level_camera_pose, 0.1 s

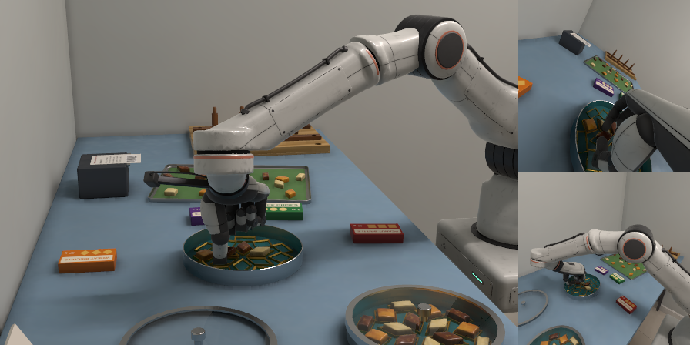R -63 506 1139, 0 99 14, 6 -14 99, 6, tips 25 47 155, 25 84 157, 9 64 92, -14 60 81, -31 59 74. Base. Camera 526, 0 30 96, 100 0 0
R484626535500599514506486599006t500500500i500500500m500500500r500500500l500500500 B500500500

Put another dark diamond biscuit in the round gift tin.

R484627535500599514506486599000t500504498i500497499m500499500l501500500
